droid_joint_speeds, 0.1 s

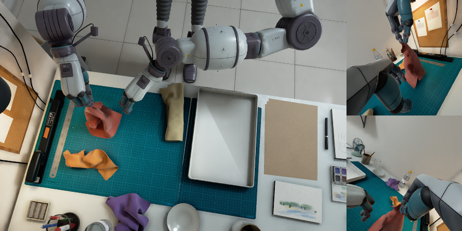R joints 29 28 -6 120 31 -77 11, 670 -234 234, 19 12 -97, 96 20 22, 0, tips 21 47 152, 25 67 154, 9 56 78. L joints 61 31 -77 111 18 -56 63, 597 -118 104, 7 -25 -96, -89 42 -17, 56, tips 22 -20 153, 30 -96 155, 5 -97 154. Torso joints 529. Base. Camera 924 78 1038, -29 -3 -96, -14 99 1

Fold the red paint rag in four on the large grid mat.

[0.11, -0.04, -0.04, 0.07, -0.06, -0.07, 0.06, 1.00, 0.000, 0.000, 0.000, 0.000, 0.000, 0.000, 0.000, 0.000, 0.000, -0.18, 0.20, 0.26, 0.04, 0.15, 0.44, 0.23, 0.53, 0.000, 0.000, 0.000, 0.000, 0.011, 0.000, 0.000, 0.000, 0.000, 0.000, 0.000, 0.000, 0.00]
